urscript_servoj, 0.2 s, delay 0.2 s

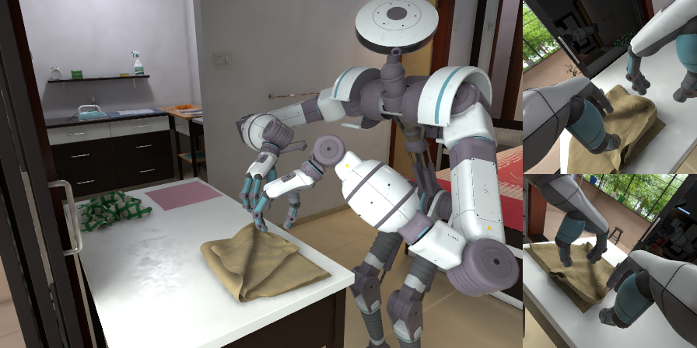R joints 86 57 -68 137 37 -69 61, 598 -91 958, 14 13 -98, 92 34 18, 49, tips 21 23 153, 30 92 154, 6 92 155. L joints 63 32 -40 131 29 -90 41, 630 34 953, 11 -11 -99, -94 31 -14, 49, tips 21 -23 153, 30 -93 154, 6 -93 154. Torso joints 437. Base. Camera 1151 805 1394, -50 -81 -30, -84 54 -3
servoj([1.4976, 0.9944, -1.1913, 2.3926, 0.6400, -1.2044, 1.0699]) # right
rq_move(151) # right
set_thumb([0.021, 0.023, 0.153]) # right
set_index([0.030, 0.092, 0.154]) # right
set_middle([0.006, 0.092, 0.155]) # right
servoj([1.0970, 0.5602, -0.6928, 2.2805, 0.5147, -1.5720, 0.7122]) # left
rq_move(150) # left
set_thumb([0.021, -0.023, 0.153]) # left
set_index([0.030, -0.093, 0.154]) # left
set_middle([0.006, -0.093, 0.154]) # left
set_torso([0.437])
set_base([0.000, 0.000, 0.0000])

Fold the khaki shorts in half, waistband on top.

servoj([1.5338, 1.0354, -1.1758, 2.3428, 0.7559, -1.1635, 0.9564]) # right
servoj([1.2125, 0.4705, -0.7262, 2.0808, 0.5525, -1.5840, 0.6378]) # left
rq_move(149) # left
set_base([0.000, 0.000, 0.0001])
